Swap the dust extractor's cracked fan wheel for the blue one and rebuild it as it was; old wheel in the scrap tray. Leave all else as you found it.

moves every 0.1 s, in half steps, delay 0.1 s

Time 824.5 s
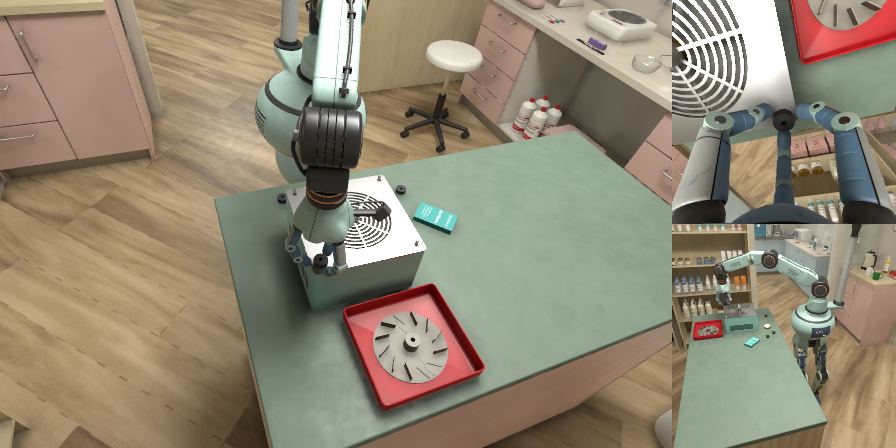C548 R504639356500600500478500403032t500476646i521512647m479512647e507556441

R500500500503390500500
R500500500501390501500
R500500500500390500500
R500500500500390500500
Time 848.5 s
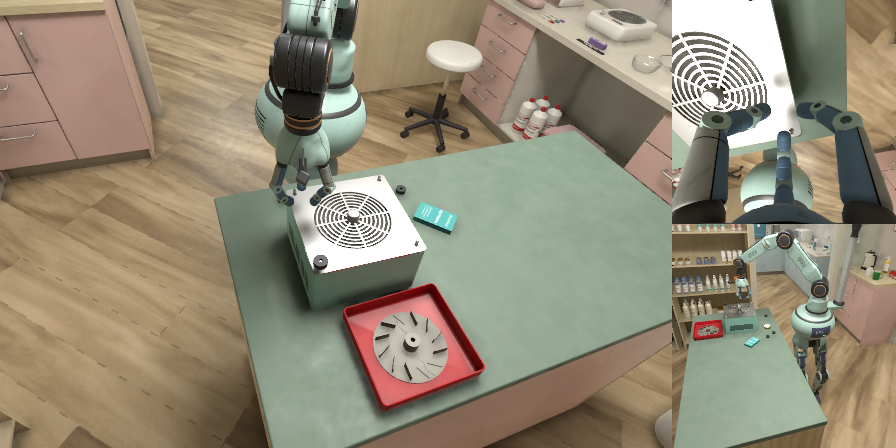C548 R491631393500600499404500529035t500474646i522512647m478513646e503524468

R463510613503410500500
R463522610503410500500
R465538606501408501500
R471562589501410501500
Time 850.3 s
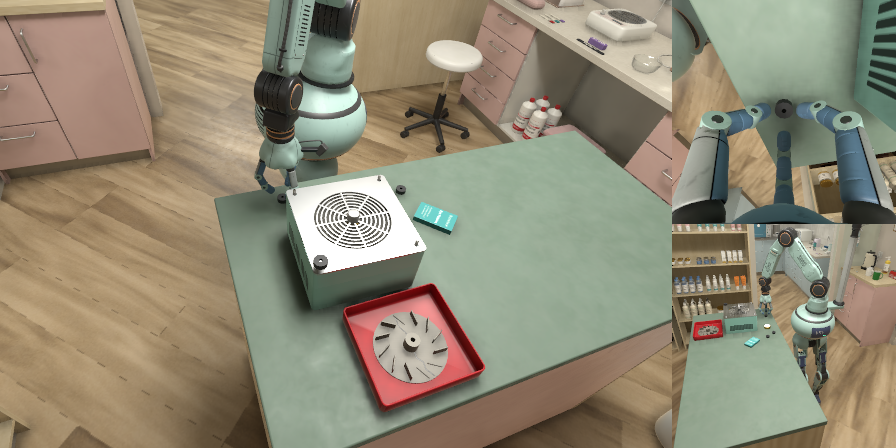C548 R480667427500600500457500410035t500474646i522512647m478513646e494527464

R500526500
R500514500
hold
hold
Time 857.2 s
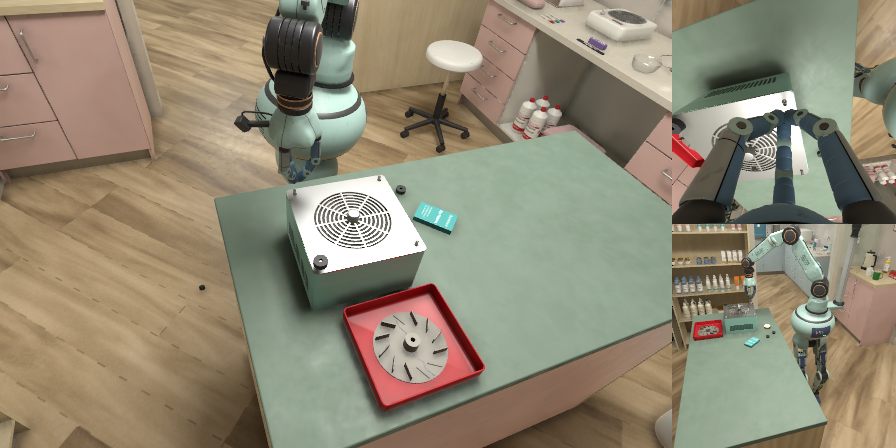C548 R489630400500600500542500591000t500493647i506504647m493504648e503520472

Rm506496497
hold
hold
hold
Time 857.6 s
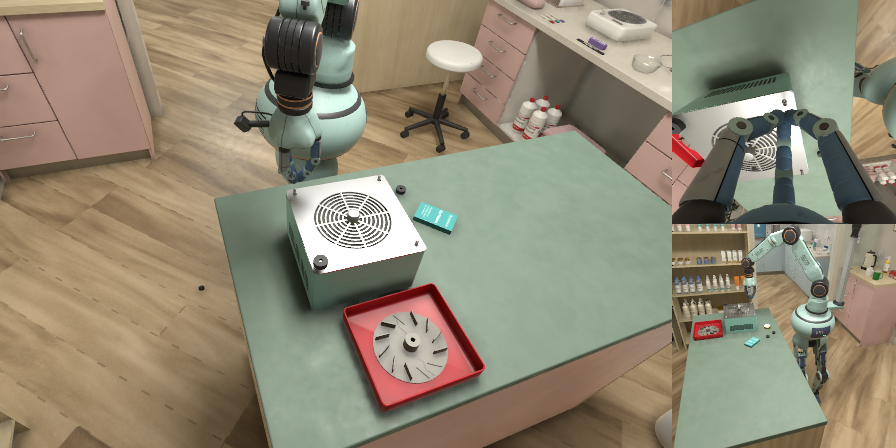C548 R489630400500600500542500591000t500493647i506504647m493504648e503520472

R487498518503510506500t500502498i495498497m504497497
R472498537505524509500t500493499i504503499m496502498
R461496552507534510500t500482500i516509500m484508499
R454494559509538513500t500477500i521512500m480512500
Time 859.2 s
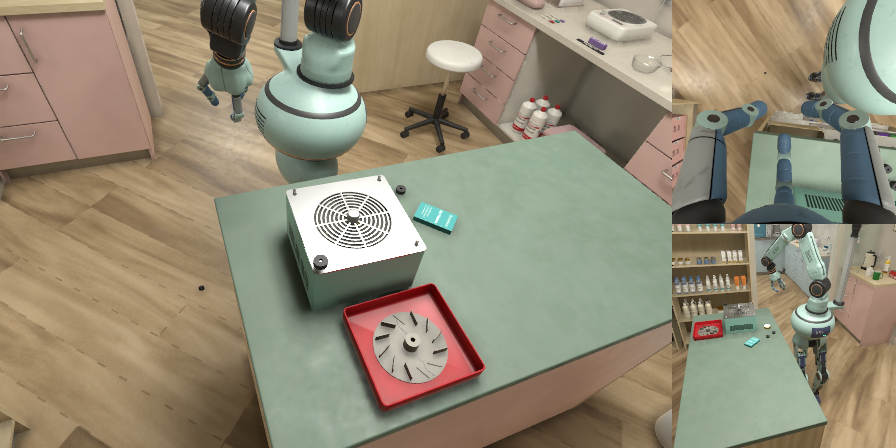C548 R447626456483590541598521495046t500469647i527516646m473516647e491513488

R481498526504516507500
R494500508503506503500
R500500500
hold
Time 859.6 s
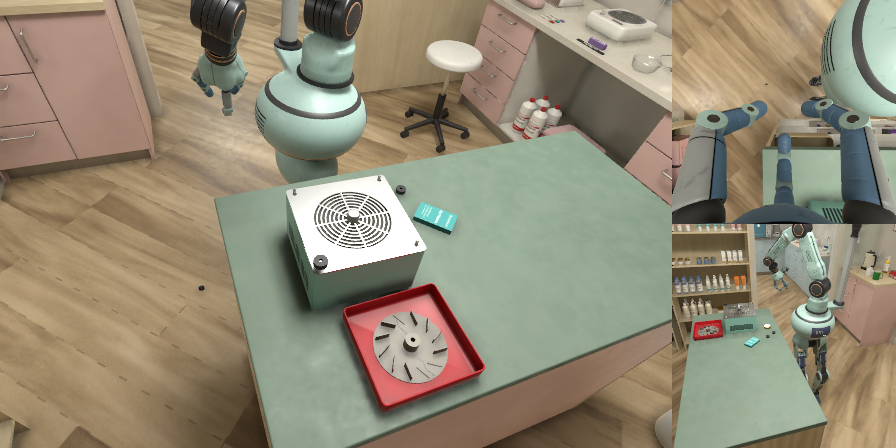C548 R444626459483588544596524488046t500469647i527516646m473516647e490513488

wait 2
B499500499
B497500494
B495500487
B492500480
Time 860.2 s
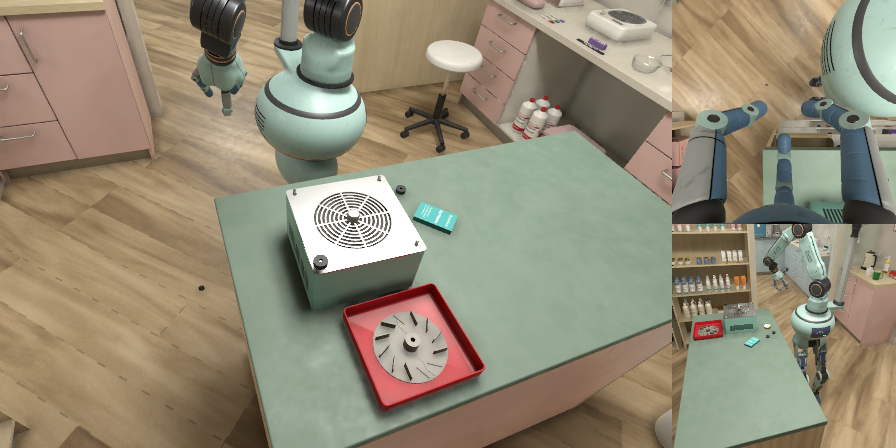C548 R443626460483588544596524488046t500469647i527516646m473516647e488513488

B488500473
B485500467
B483501461
B481501454
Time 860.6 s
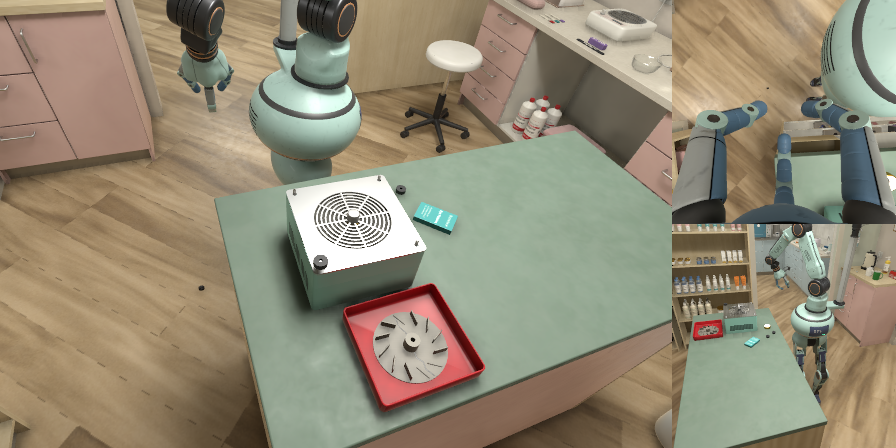C548 R430626464488588546594524478046t500469647i527516646m473516647e479513488

B479501449
B476501444
B474501439
B472501434
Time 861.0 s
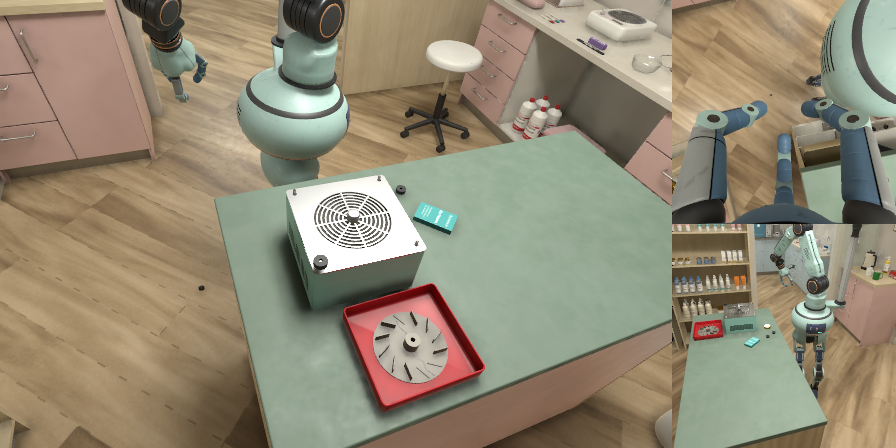C548 R414626474495588547590524464046t500469647i527516646m473516647e463513490

B470502429
B468502426
B467502423
B466502419
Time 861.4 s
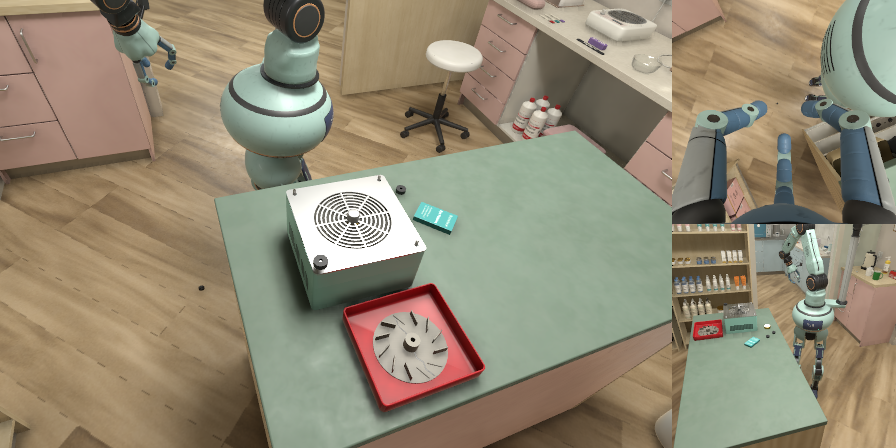C548 R393626491505588547581524446046t500469647i527516646m473516647e443513498

B465503418
B464503417
B464503417
B464503415
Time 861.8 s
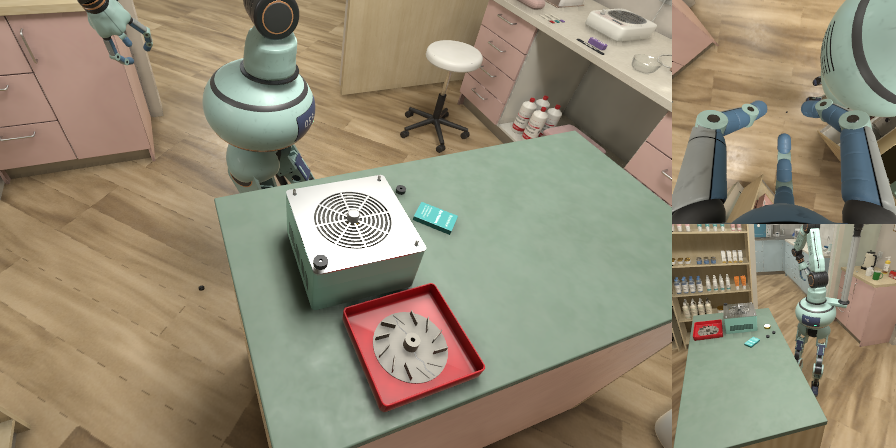C548 R373626518517588544565524428046t500469647i527516646m473516647e423513511

B465502416
B465502416
B465503417
B466503420
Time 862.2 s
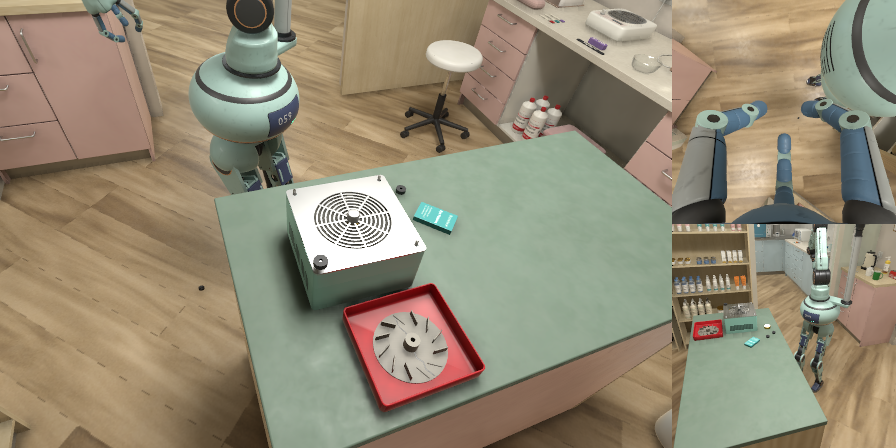C548 R360626548527588539544524414046t500469647i527516646m473516647e408513529

B466502420
B468502424
B469502428
B470502431
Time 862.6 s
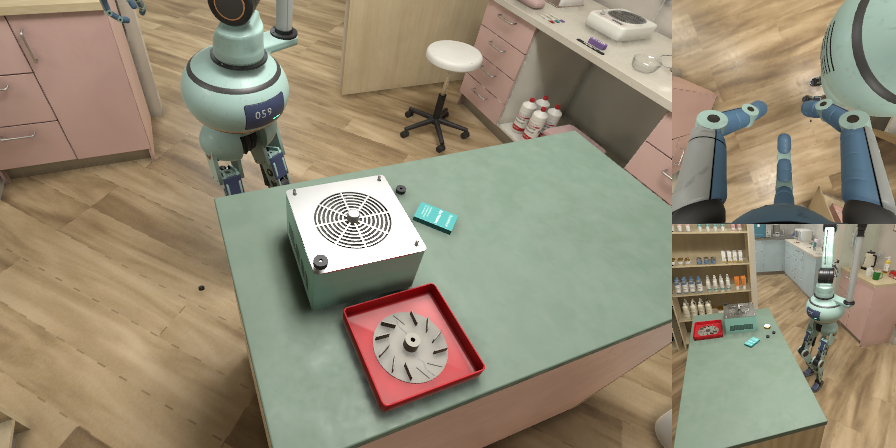C548 R356626578535588531523524406046t500469647i527516646m473516647e398513548

B473501437
B475501440
B477501445
B479501451
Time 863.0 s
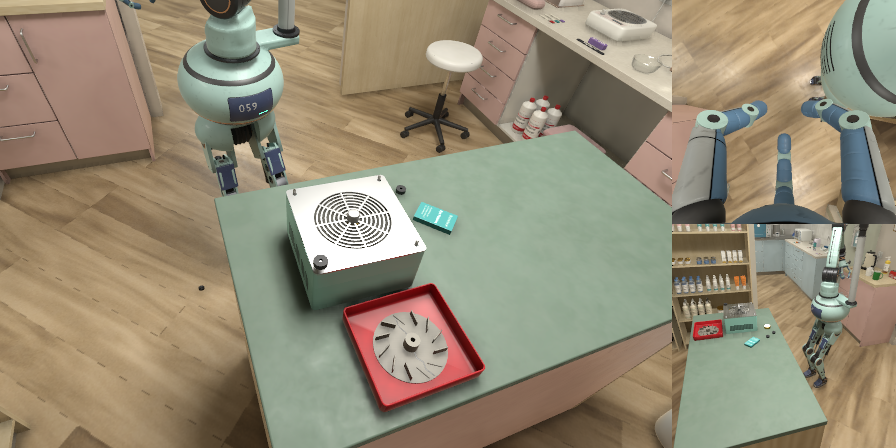C548 R358626606541588523502524403046t500469647i527516646m473516647e393513565

B482501457
B485500463
B487500470
B489500476
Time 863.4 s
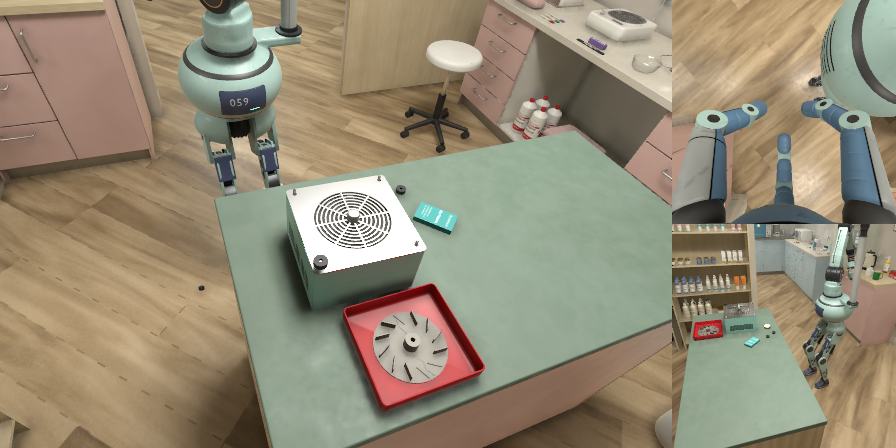C548 R361626620543588518491524403046t500469647i527516646m473516647e391513576

B492500483
B496500490
hold
hold
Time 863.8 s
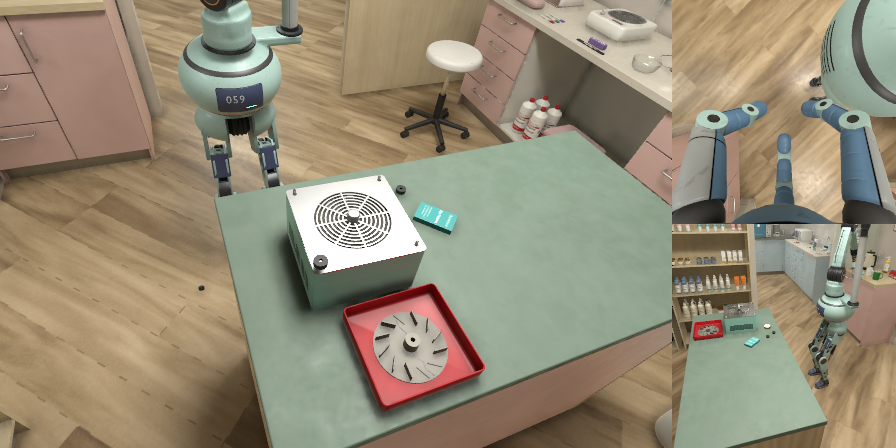C548 R363626625544588517488524404046t500469647i527516646m473516647e391513579

hold
hold
R496502498t500502500m501499500
R482504484499498501500t500503499i498499500m502498499
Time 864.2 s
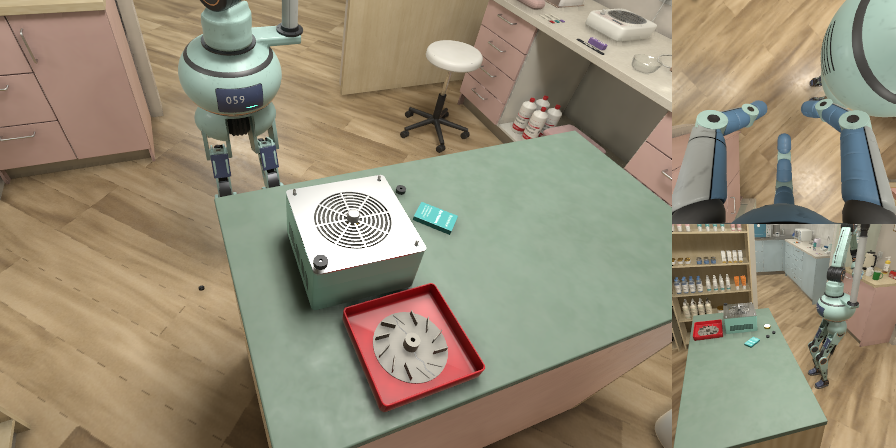C548 R363626624544588517488524404046t500470647i527516646m473516647e391513579

R466508469497496503500t500507498i493496498m508495497
R452512457497494506500t500502500i499499500m502499500
R444514451497492506500t500506498i493496498m507496498
R440514447496492504500t500497501i501501502m498501502
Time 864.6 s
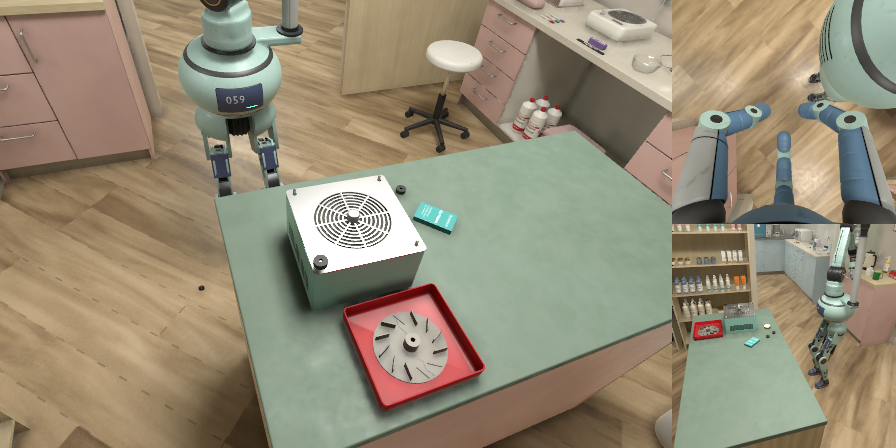C548 R355628617541590517491523403036t500474646i523514645m478513645e387515576

R436516439494492505500i501501501m498501501
R431518433494492508500
R429522426494490508500
R431524419494490508500i501500500
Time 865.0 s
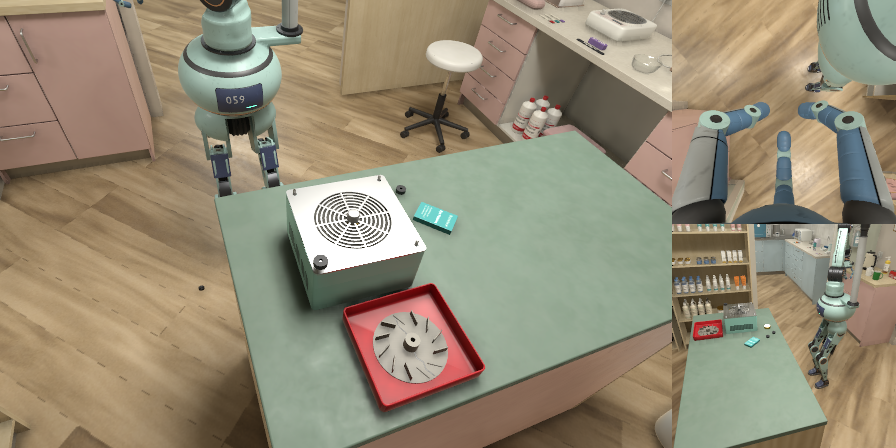C548 R340632604537592516496519402039t500472646i524514646m477513646e379518571

R436526412494490508500
R442528401494488508500
R451532393491488508500
R461534384491488508500
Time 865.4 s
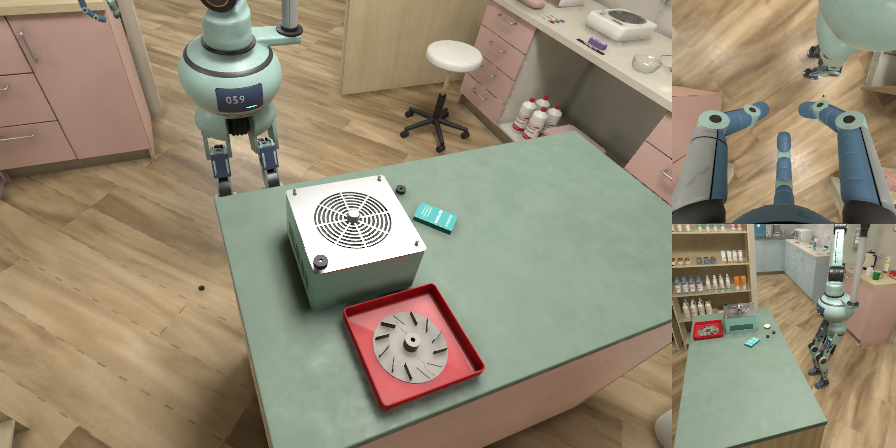C548 R325638580530594515505514401040t500472647i524514646m476514646e372522562

R471536380493488510500
R482538378493488510500
R492540377493488510500
R501540374491488508500
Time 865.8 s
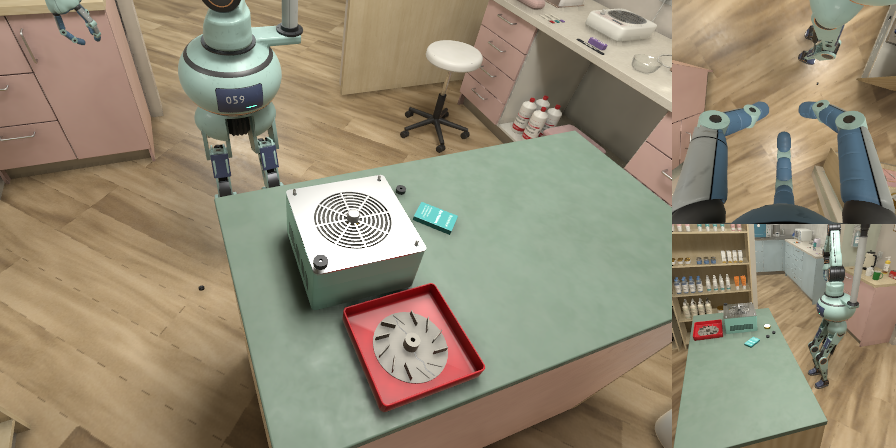C548 R321646557523596514512511401040t500472647i524514646m476514646e370526550

R508540376490488509500
R518544375490488509500
R530544380493488510500
R541544386493488510500
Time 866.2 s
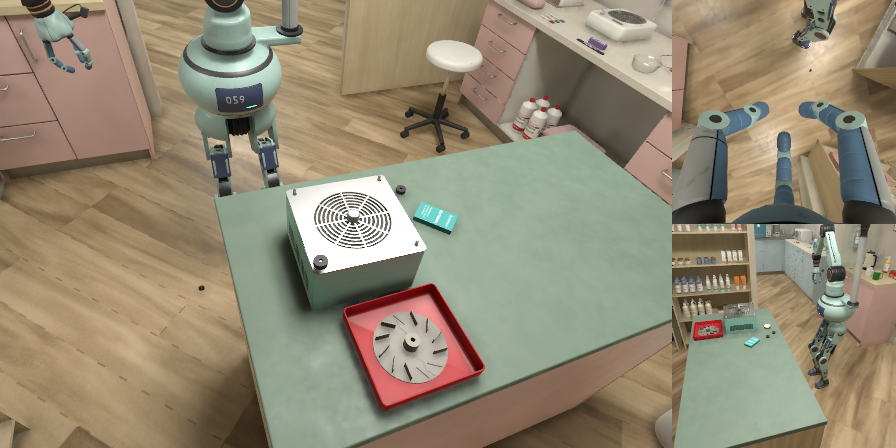C548 R323655530516598510521507403040t500472647i524514646m476514646e370529536

R550542394491488508500
R556540402491490508500
R562540411493490507500
R567540416493490507500
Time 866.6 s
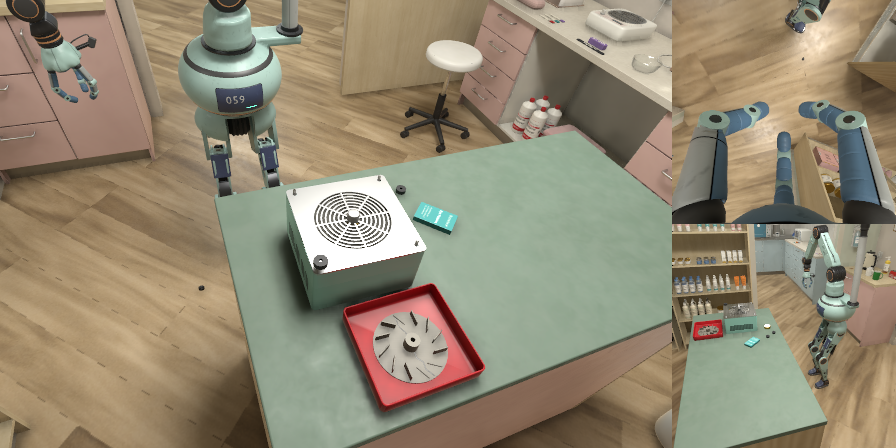C548 R334664508509599507529504404040t500472647i524514646m476514646e375531524

R567538422493490507500
R562534429494490505500
R559532434494492505500
R552528441494492505500
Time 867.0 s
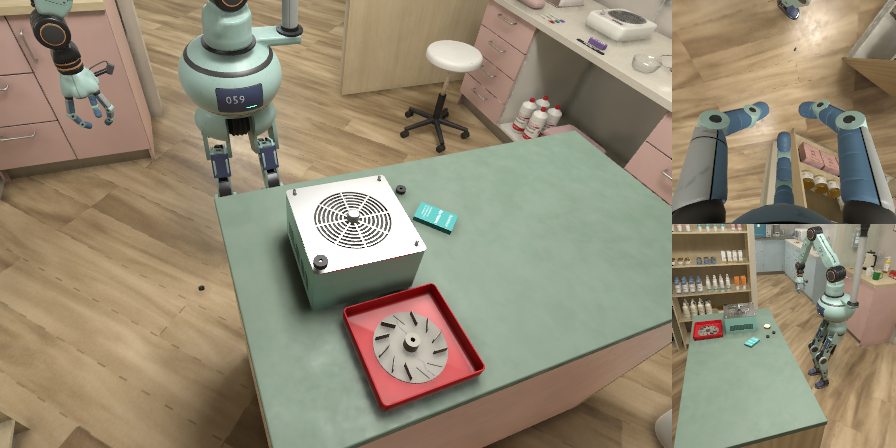C548 R348672491504600504536502407040t500472647i524514646m476514646e381534513

R549526444494492503500
R543522452494494503500
R534518460496496504500
R519512477
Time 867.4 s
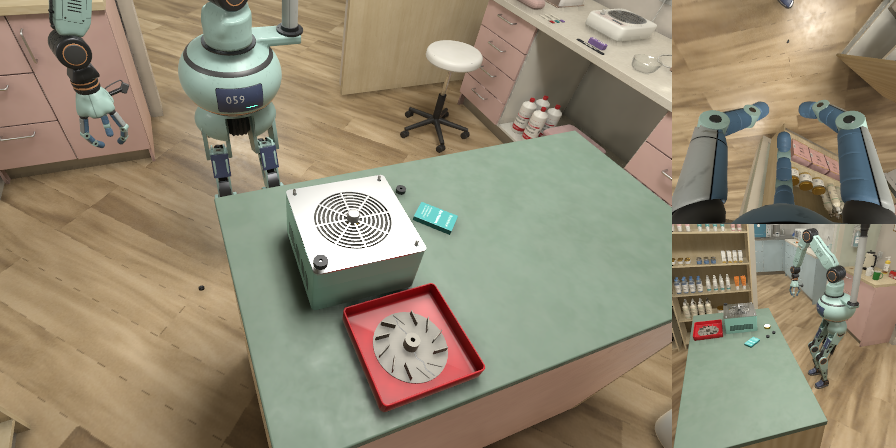C548 R359678479500600500541500409040t500472647i524514646m476514646e386537505

hold
R500500500
R500498500500498500500
hold
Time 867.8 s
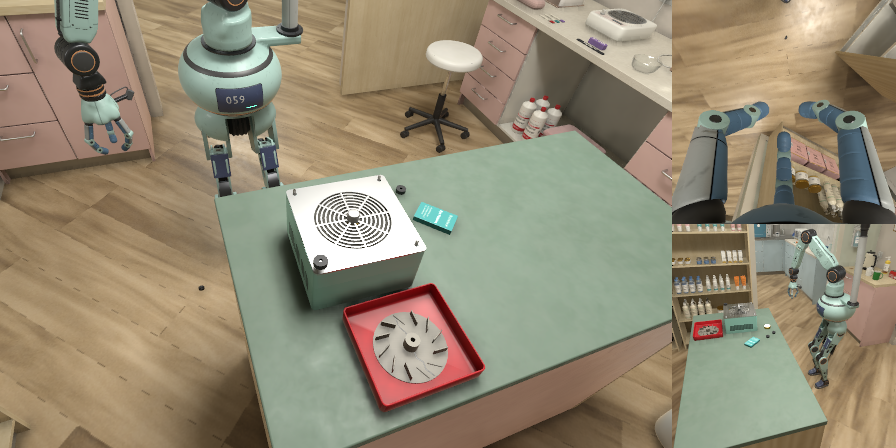C548 R359678478500600500541500409040t500472647i524514646m476514646e387537505

R500500500
hold
R500506503
R498514504e501514501
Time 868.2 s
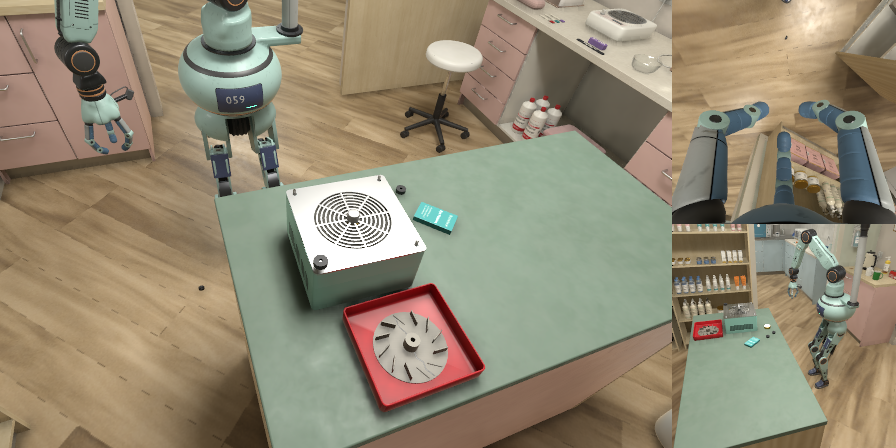C548 R359679478500600500542500409040t500472647i524514646m476514646e387537504

R497522506e506524503
R498530507e511536503
R499532501500500500500e514540503
R500542497e513548502
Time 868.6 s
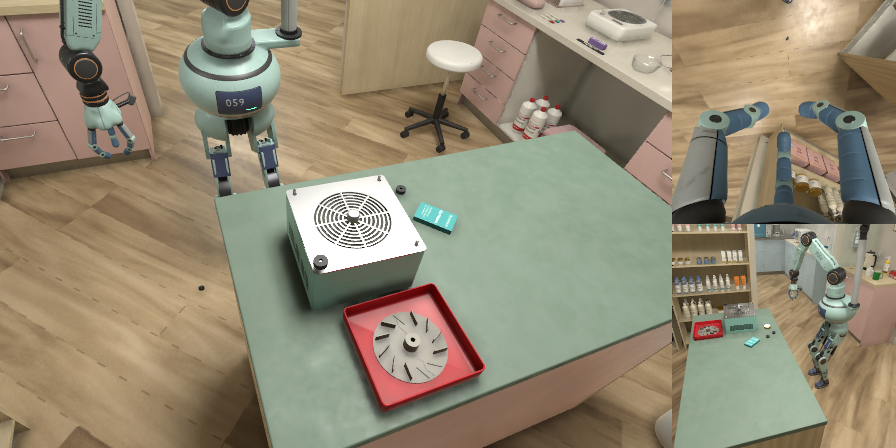C548 R359685479500600501542501409040t500472647i524514646m476514646e388545505

R502548496e508552500
R503548497e507550499
R502542496e507544502
R500542497e504544502
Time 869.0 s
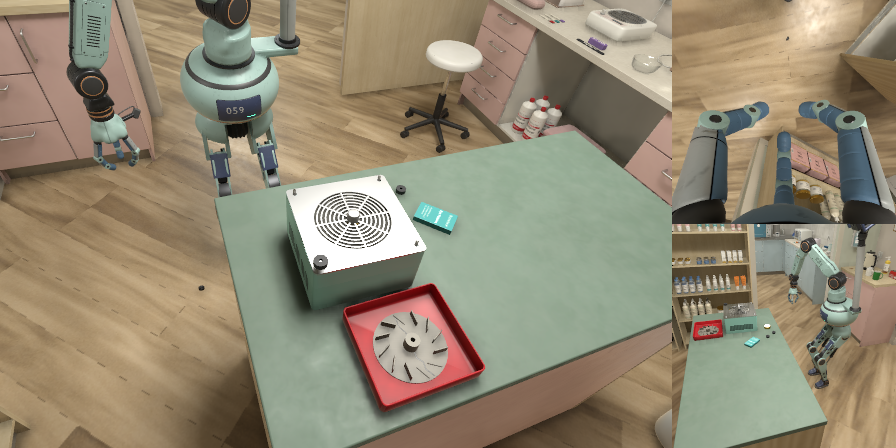C548 R359697479500600501541501409040t500472647i524514646m476514646e390556505

R500538497e506540503
R500536497e506540503
R501538499e504540502
R500538500499500499500e501540501
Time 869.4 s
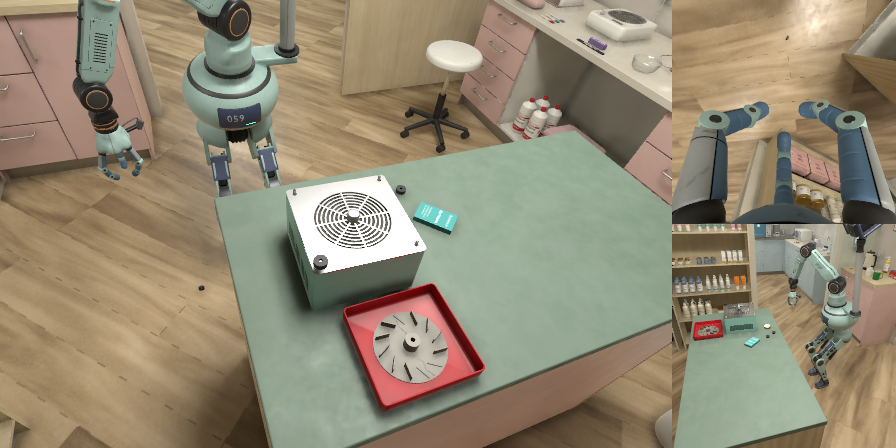C548 R359704478500600501542501409040t500472647i524514646m476514646e391565505

R500542500e500542500
R500540500e503540500
R501540499e504540499
R501542499e503542497
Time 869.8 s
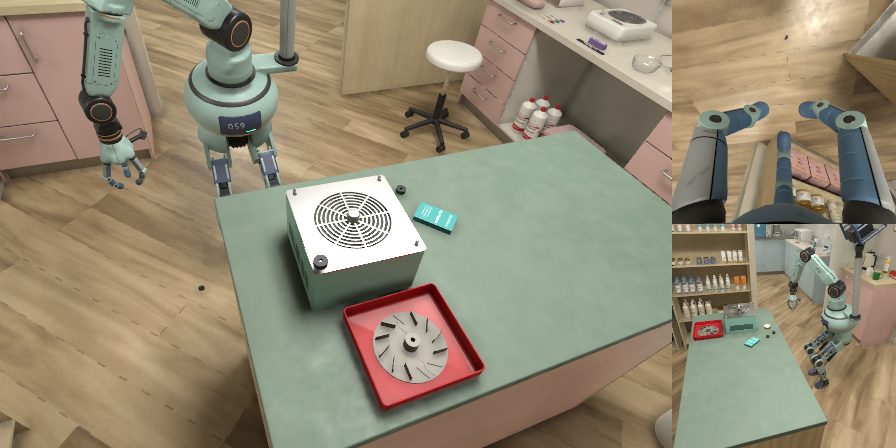C548 R359714478500600500542500409040t500472647i524514646m476514646e391574505

R500542500e503542497
R500542500e503542497
R500544500e503544494
R501544499e503542494
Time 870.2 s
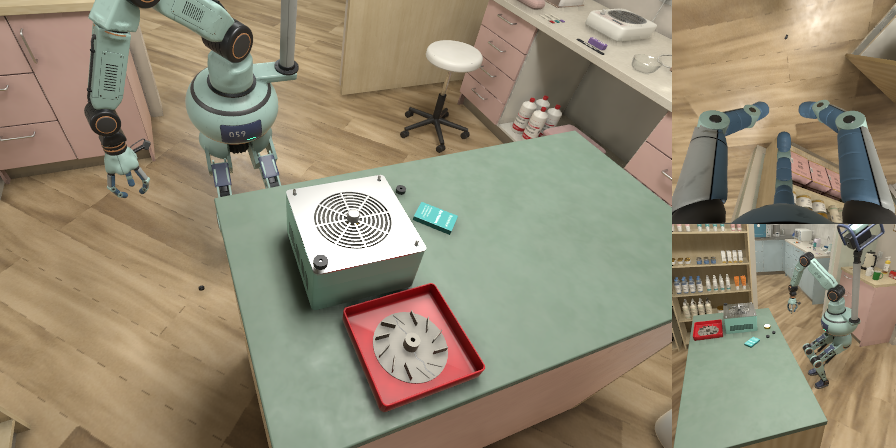C548 R359722478500600500542500409040t500472647i524514646m476514646e392583504

R500540497e504540496
R500544500e503544494
R500542500e504542496
R500542500e506542495
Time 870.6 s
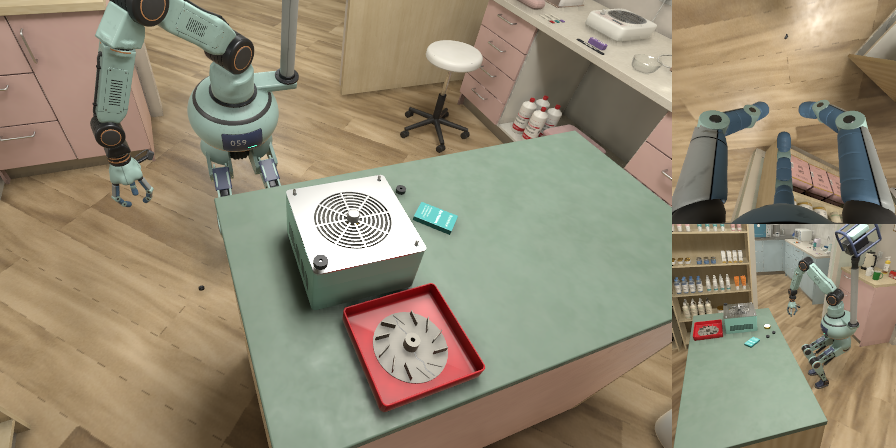C548 R360732478500600500542500409040t500472647i524514646m476514646e393592503

R500542500e506542495
R500542497e506542495
R500540497e506540495
R500540500e506540495
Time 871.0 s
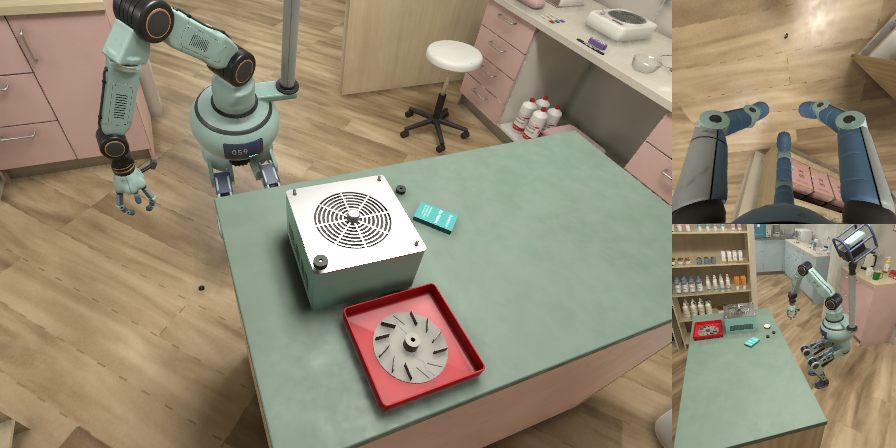C548 R360742477500600500541500409040t500472647i524514646m476514646e394601502

R500542500e506542495
R500540500e506540495
R500536500e506536497
R500528500e507530499
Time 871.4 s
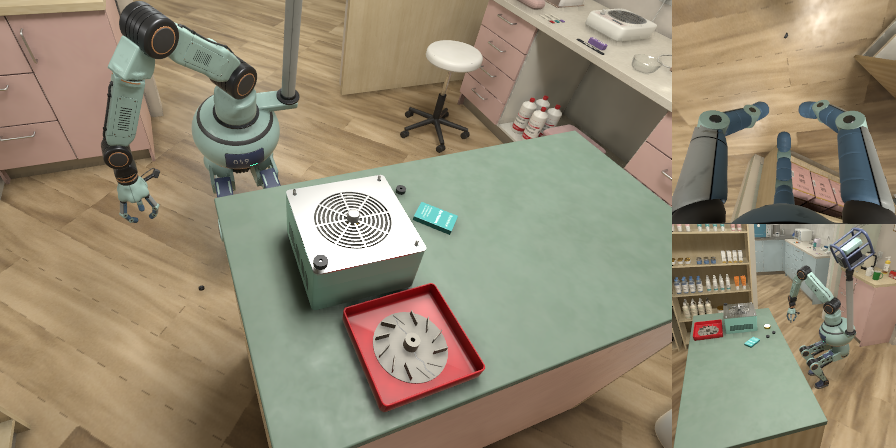C548 R360749477500600500541500409040t500472647i524514646m476514646e395610500

R500520500e504520499
R499512501e499512499
hold
hold
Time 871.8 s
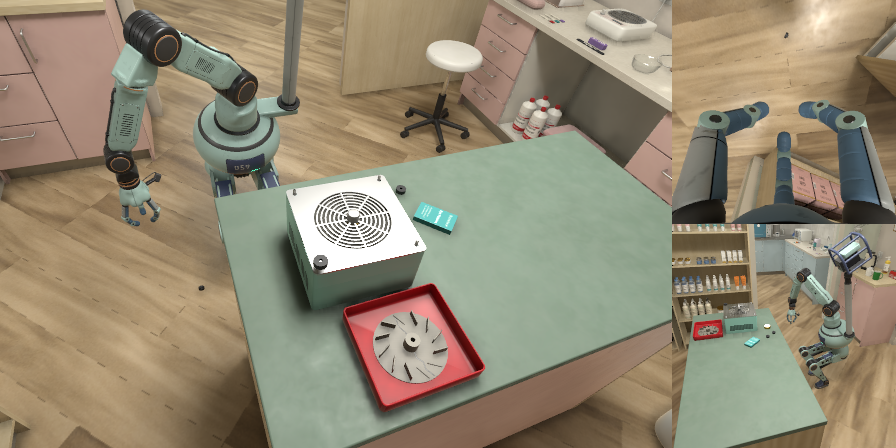C548 R359752478500600500542500409040t500472647i524514646m476514646e396613500

hold
R503520497t500502500i498499500m502499500
R504538496500502500500t500503499i497498499m503498499
R505548493500510500500t500507498i492495497m508495497
R507554493500522500500t500503499i497498499m503498499
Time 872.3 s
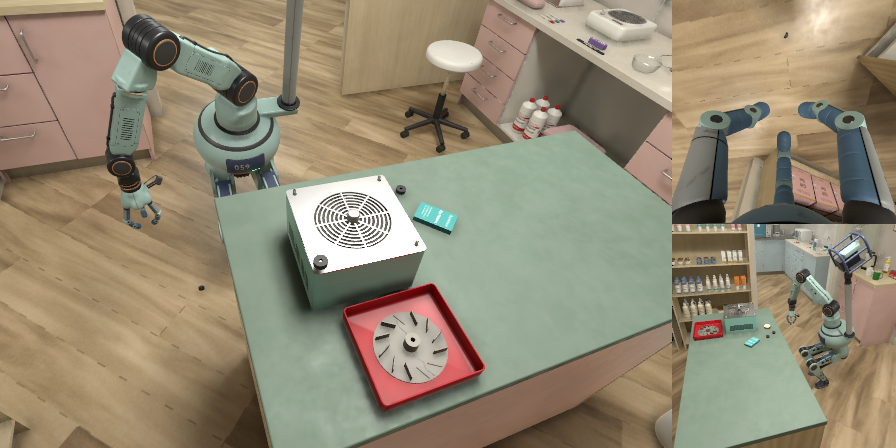C548 R360758477500600501539500408033t500475646i521512646m479512646e394618497

R506562492499532501500t500506498i492496497m508496497
R507568490499540501500t500498501i503502502m496502502
R507572490499544499500
R507576490499546499500t500496502
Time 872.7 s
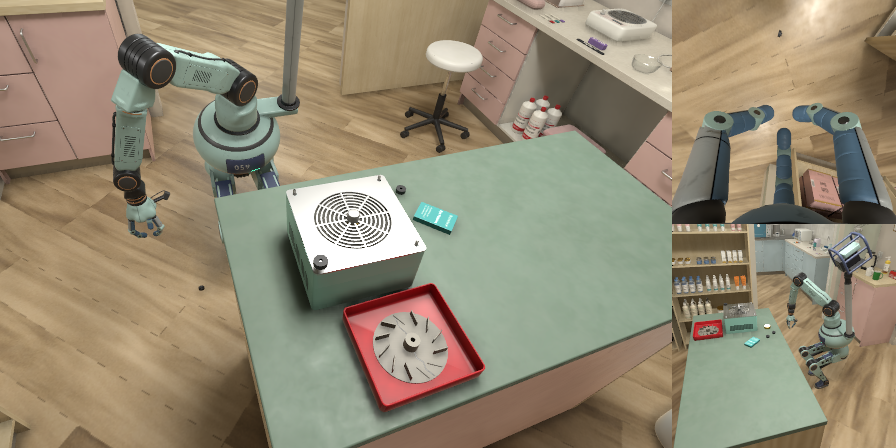C548 R361771475500600500516500401027t500478645i518511645m482510645e390629491

R509582489500550500500
R509584489499552501500
R509586489499554501500
R510588491500556500500
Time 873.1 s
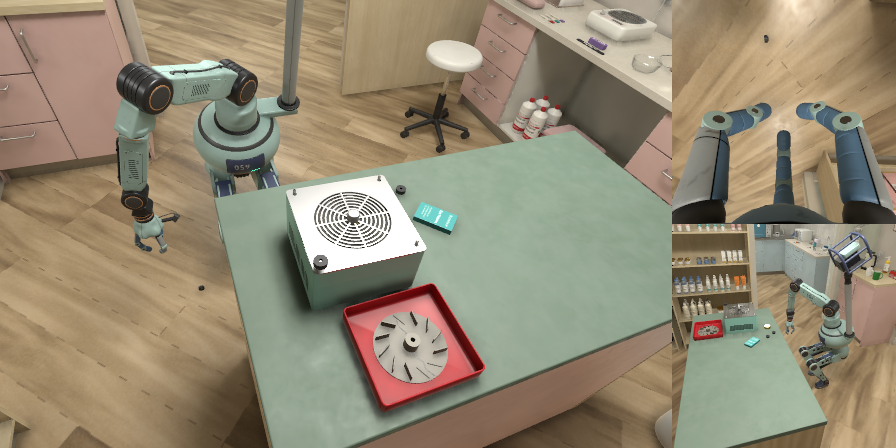C548 R364791473500600500473500404034t500475647i522513647m478512647e388645484

R513592493499556499500
R513596499497558500500
R514592503499558501500
R517592506500558500500
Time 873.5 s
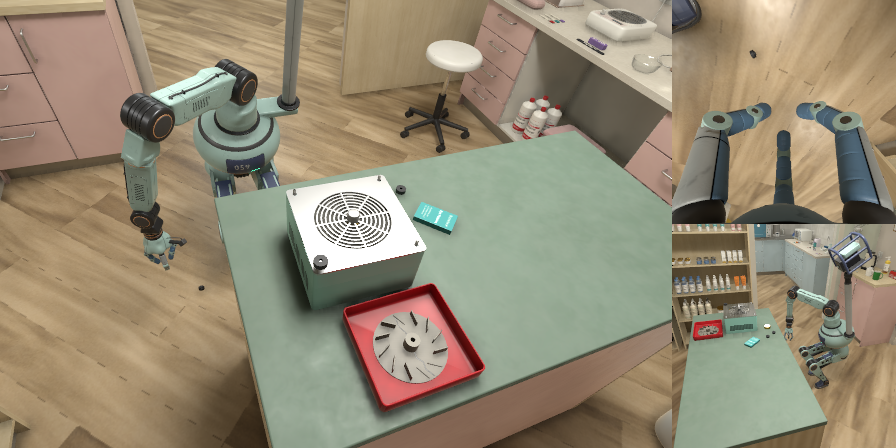C548 R366809473500600500439500421035t500475647i522513647m478512647e387664480

R516590512499556499500
R519588518497556500500
R520588525499558501500
R522584526500556500500
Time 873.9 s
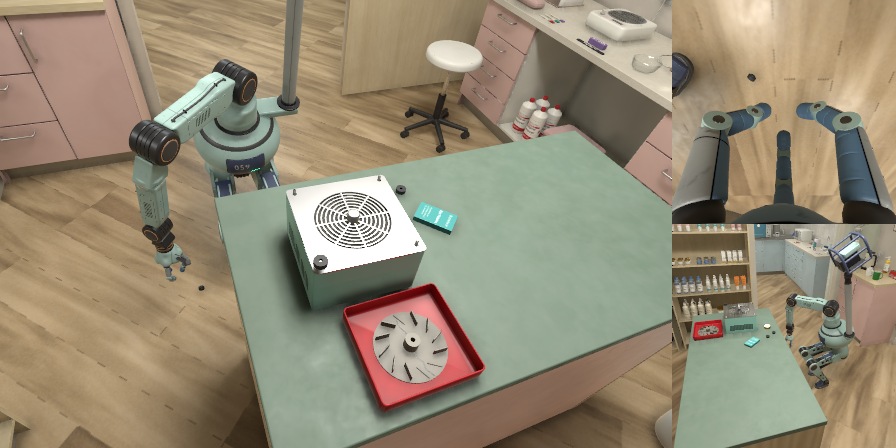C548 R371831478500600500409500459035t500475647i522513647m478512647e388683479

R521580529499554499500
R520578531497552500500
R521572529499550501500
R521568529500544500500
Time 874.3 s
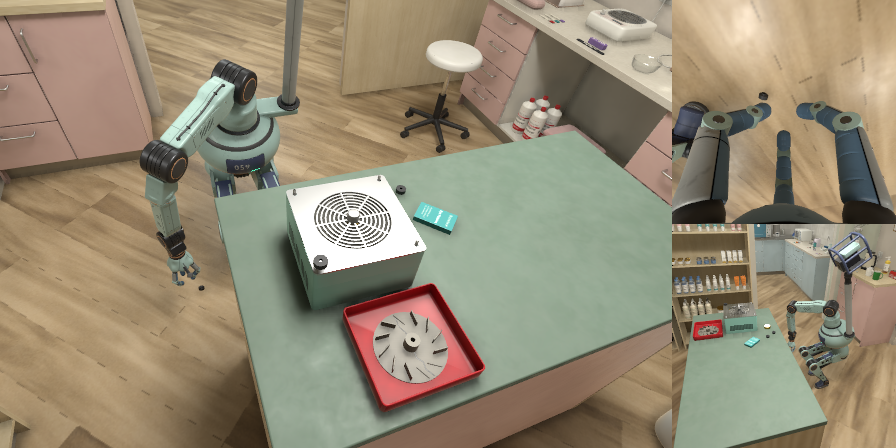C548 R375846484500600500400500493035t500475647i522513647m478512647e390699482

R520564528500526500500
R519562526
R517554525
R515550525
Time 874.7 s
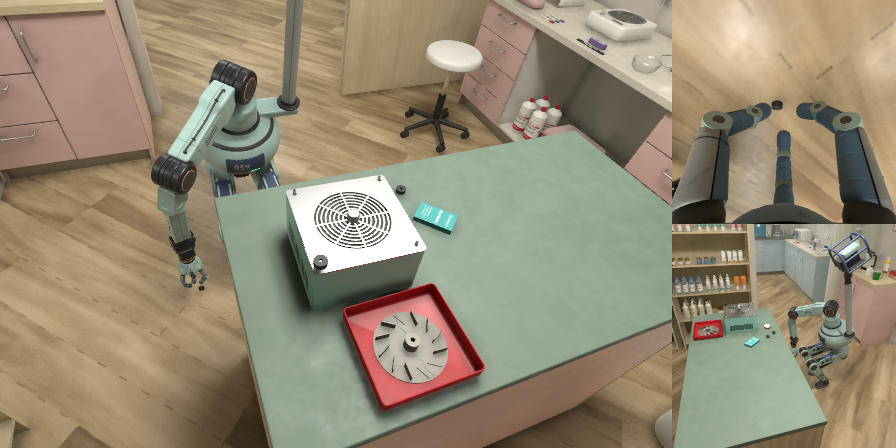C548 R380860490500600500400500510035t500475647i522513647m478512647e393712486

R513542520
R513536518
R508520509
hold
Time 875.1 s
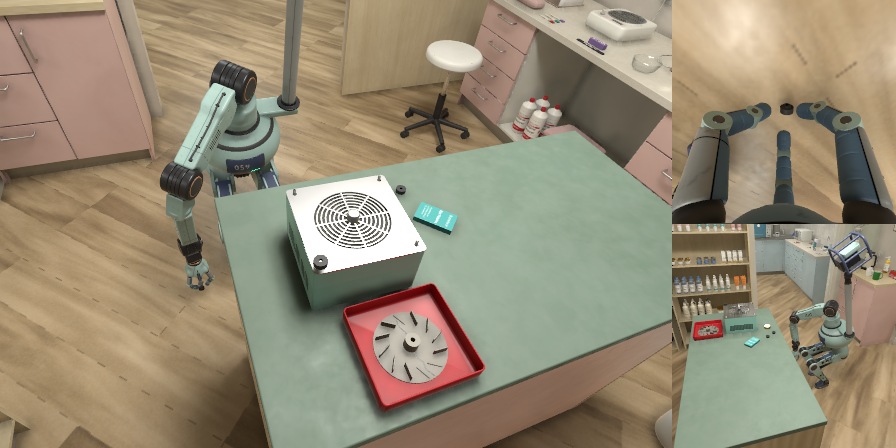C548 R383868495500600500400500509035t500475647i522513647m478512647e395720489

R500500500
hold
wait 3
R497506500500502500500
R494510500
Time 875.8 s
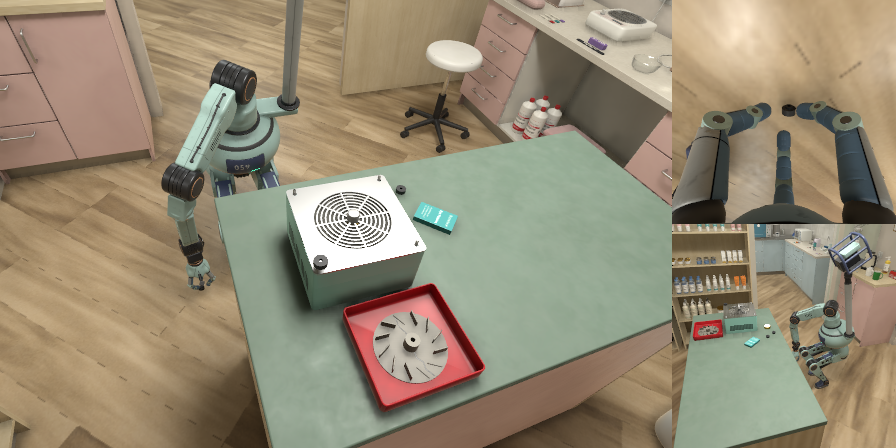C548 R383869495500600500400500510035t500475647i522513647m478512647e395720489

R494514500
R493518501500502500500
R493520501
R492522500500502500500
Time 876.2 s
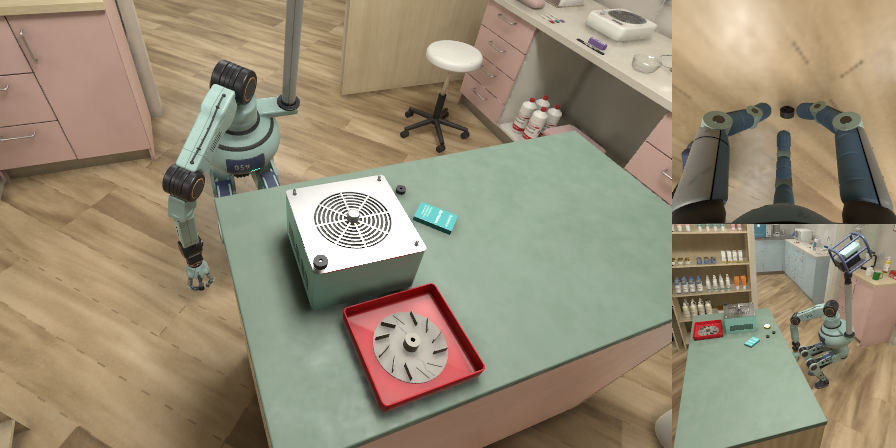C548 R381873495500600500401500511035t500475647i522513647m478512647e394724491

R492522500
R493522498
R497522500
R499520499
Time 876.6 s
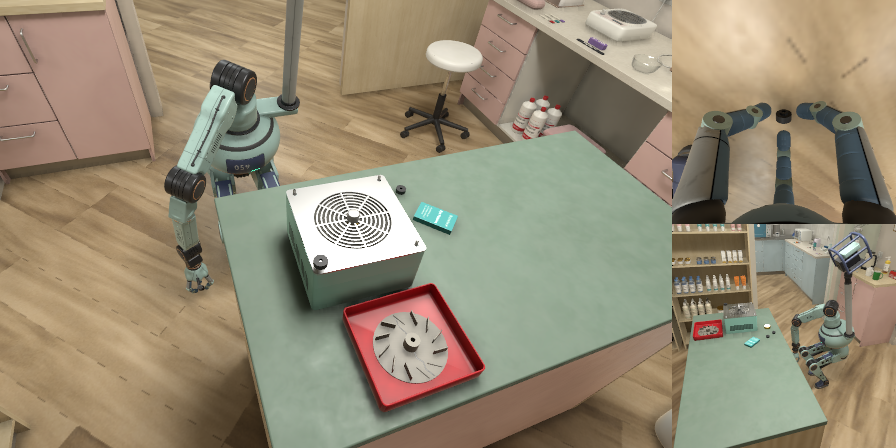C548 R380877495500600500401500512035t500475647i522513647m478512647e394729495

R500518500
R500514500
R500508500
hold
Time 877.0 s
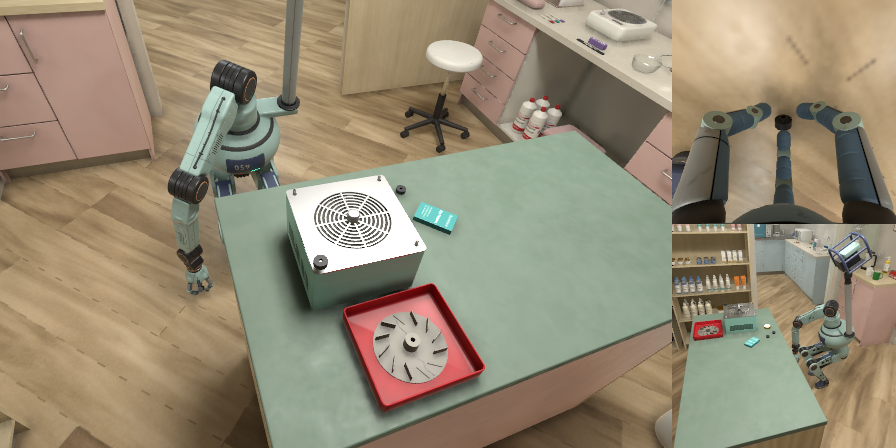C548 R380880495500600500401500512035t500475647i522513647m478512647e395732497

hold
hold
hold
R500502500
R500504500
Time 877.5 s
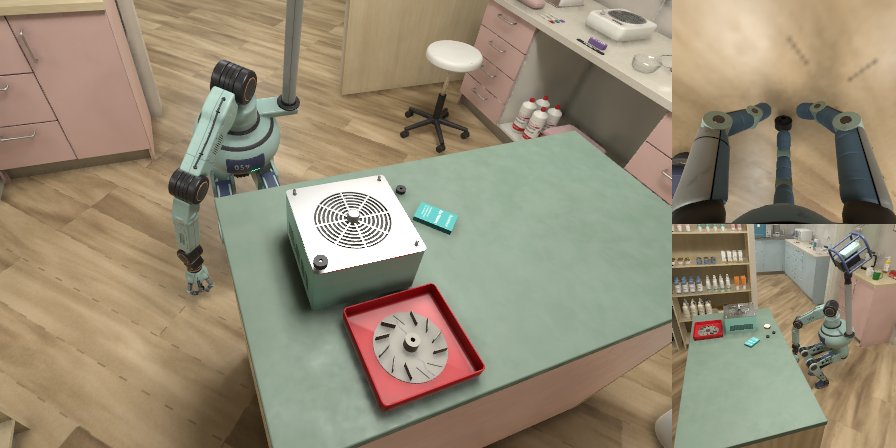C548 R380880495500600500401500512035t500475647i522513647m478512647e395732497

hold
hold
R500502500
hold
